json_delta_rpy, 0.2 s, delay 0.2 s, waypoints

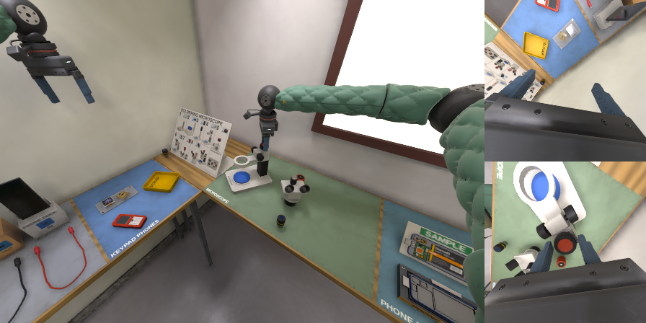R 781 -94 192, 0 0 -100, 100 2 0, 49. L 703 580 415, 0 0 -100, 0 100 0, 110. Base. Head 0 37. Camera 150 4 579, 79 0 -61, 1 -100 0

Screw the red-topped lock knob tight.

{"right": {"position": {"x": 0.4, "y": 0.6, "z": 0.2}, "rotation": {"roll": 0.0, "pitch": 0.1, "yaw": 48.3}}, "left": {"position": {"x": -0.1, "y": -0.1, "z": 0.0}}, "base": {"forward": 0.1, "left": 0.0, "turn_left": 0.0}, "head": {"pan": 0.1, "tilt": 0.0}}
